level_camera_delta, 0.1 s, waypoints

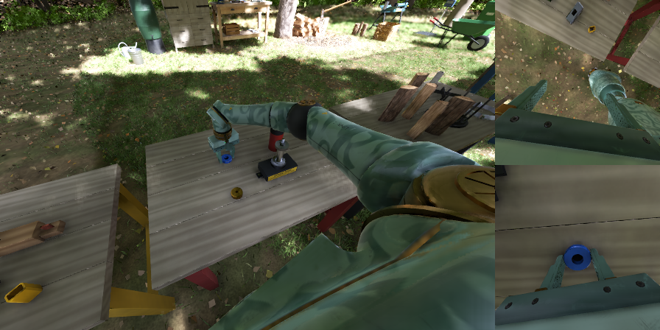R -92 518 497, 0 100 -1, -84 -1 -54, 48. L -535 86 -151, 0 100 0, 83 0 56, 110. Base. Head -34 49. Camera 532, 0 75 66, 100 0 0

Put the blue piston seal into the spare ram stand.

R500496500500499500486 L500500500500500500500 B500501500 E504500
